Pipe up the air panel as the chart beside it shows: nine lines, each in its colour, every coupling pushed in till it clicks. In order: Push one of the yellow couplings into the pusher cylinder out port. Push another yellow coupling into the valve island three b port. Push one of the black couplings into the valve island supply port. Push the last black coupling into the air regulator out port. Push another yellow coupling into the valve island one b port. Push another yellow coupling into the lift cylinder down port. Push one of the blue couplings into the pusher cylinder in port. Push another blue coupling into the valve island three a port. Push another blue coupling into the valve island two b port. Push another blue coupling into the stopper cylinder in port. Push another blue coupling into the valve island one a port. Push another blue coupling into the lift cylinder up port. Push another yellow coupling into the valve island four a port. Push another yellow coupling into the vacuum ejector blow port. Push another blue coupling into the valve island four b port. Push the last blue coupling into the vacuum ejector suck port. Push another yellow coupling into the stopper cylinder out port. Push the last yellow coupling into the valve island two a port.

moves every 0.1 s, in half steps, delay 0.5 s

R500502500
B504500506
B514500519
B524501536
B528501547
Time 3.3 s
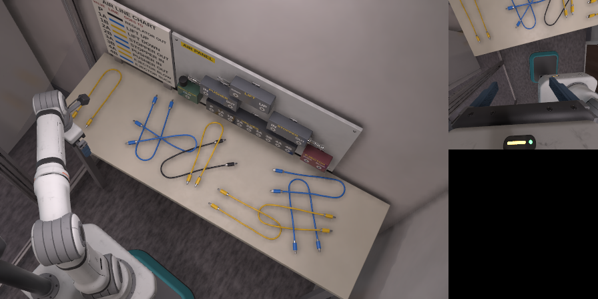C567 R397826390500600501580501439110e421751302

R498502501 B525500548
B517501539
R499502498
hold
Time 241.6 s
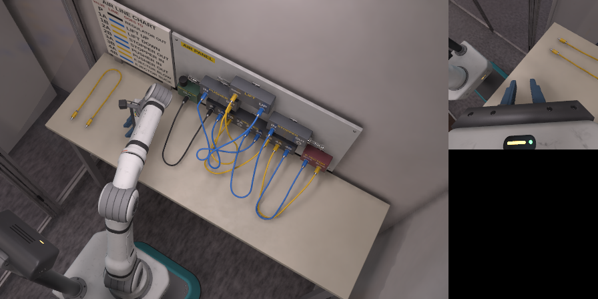C567 R423878425447583483471500596028e436820345

R414552562496450505500
R443552544496466505500
R475554520497484502500
R494536502
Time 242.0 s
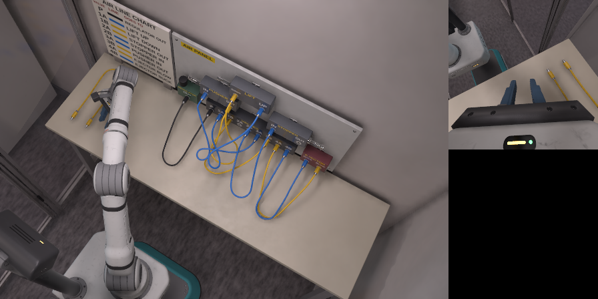C567 R397891439461584463431500572028e423836372

hold
hold
hold
hold
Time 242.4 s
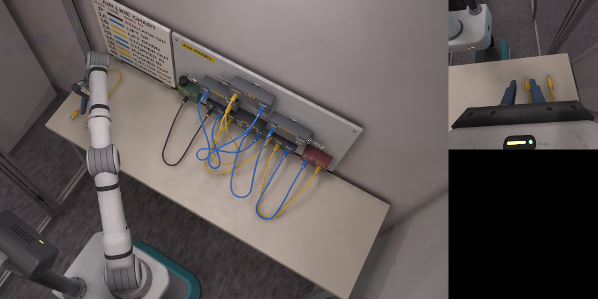C567 R382901450473583451412501548028e414853387

R501520502500498500500
R502540503498496501500
R499548503498496501500
R500544500
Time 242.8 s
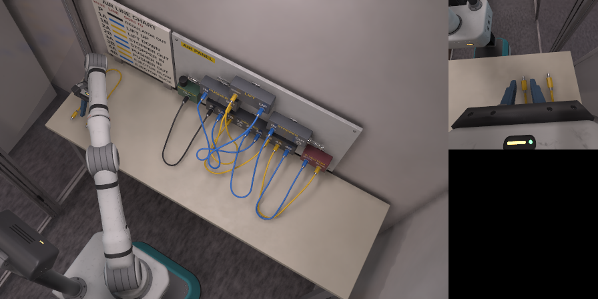C567 R381905450474582450412500547028e414856388

R501528497
hold
hold
hold
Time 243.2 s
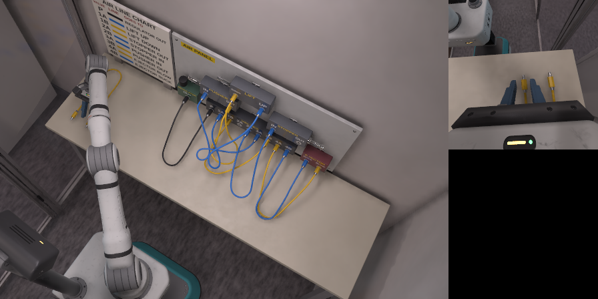C567 R382909450474582449411500545028e413857389

hold
R500502500500500500472
hold
hold
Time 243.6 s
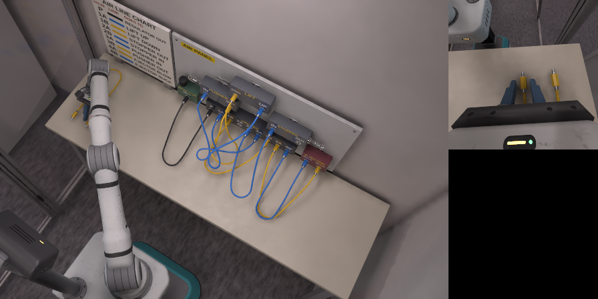C567 R382915450474582449411500545028e413858390

hold
hold
hold
R500498500
R500480500
